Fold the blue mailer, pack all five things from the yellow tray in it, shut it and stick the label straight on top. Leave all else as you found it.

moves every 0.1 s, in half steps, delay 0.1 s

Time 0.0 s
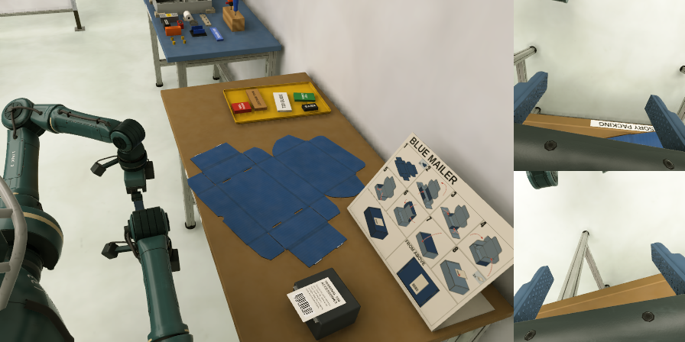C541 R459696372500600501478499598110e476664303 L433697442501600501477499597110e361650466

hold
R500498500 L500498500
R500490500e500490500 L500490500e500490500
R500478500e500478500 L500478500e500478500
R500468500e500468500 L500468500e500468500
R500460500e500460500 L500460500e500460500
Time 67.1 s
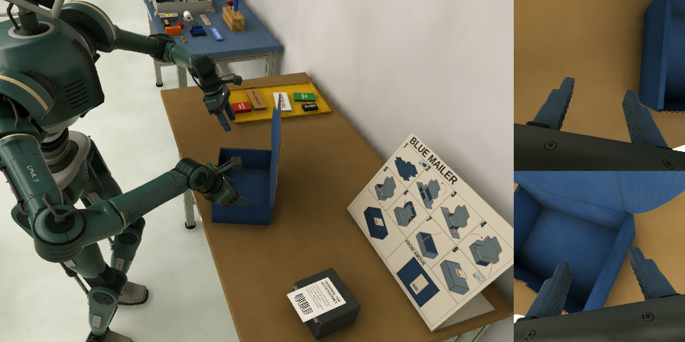C541 R498693447549569553563514423065e415644369 L486697542537593495478504403064e420658603

R494470472517456483500 L459498582507522512500
R493474473517456483500e474534495 L461498581505522514500
R493472470519452481500e478548504 L460498587505522514500
R491472467517448480500e495544514 L454496593507524512500
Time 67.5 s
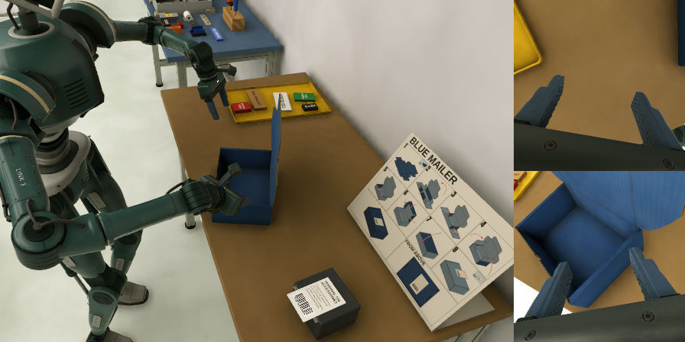C541 R496686440534554577587512453065e410649367 L476696562526596494460505408076e408647614

R493468463521444477500e513530521 L451496598508526514500
R493466463522442476500 L450494604506528515500
R492468466519448479500 L452496603506526515500
R493478478514464485500 L450496607508526514500
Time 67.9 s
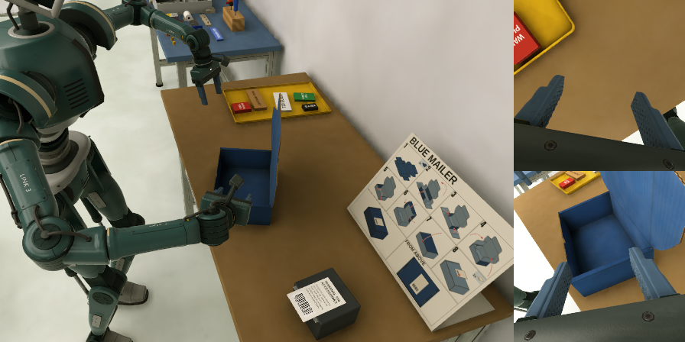C541 R495680433512540591599503486065e415654372 L467695580517598495445505417076e394632621

R496490491505482494500 L449496602508528514500
R499498498500494497500 L449494602506528515500
L452496600506526515500
L456496595508524514500
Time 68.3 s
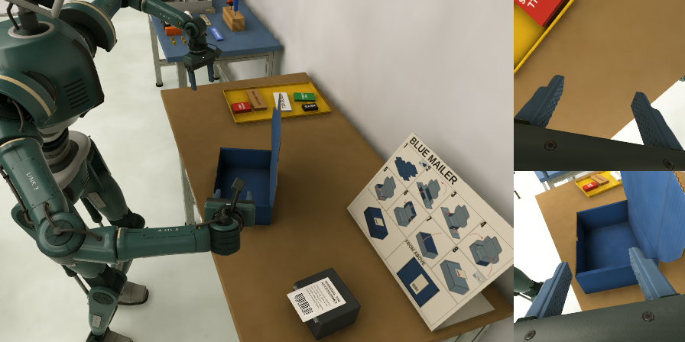C541 R494679432506537593600500494065e417654374 L457694602506600497429502429076e384618622

R500500500 L461496578507522512500
L476498548503514508500
hold
hold
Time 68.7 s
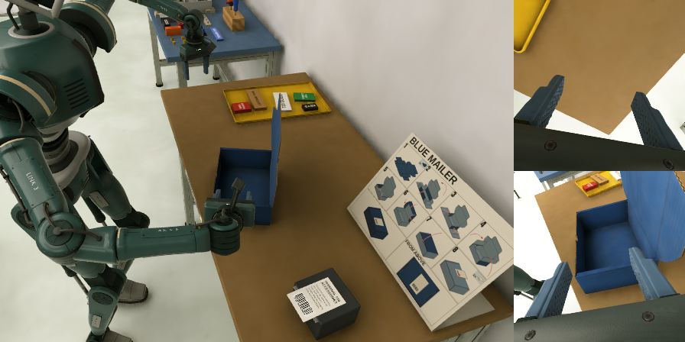C541 R494679432506537593600500494065e417654374 L451693613500600500422500437076e381614622

hold
L500500500
hold
B501503496
B502508489
